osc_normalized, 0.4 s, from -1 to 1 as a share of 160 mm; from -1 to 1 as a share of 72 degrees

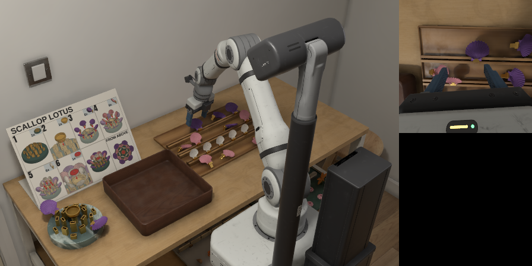R 672 -175 103, 23 2 -97, 9 -100 0, 76. Base. Camera -575 844 1205, 62 -52 -59, -64 -77 0

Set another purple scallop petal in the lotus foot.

[0.055, -0.714, -0.003, 0.007, -0.010, -0.057, -0.38, 0.000, 0.000, 0.000]
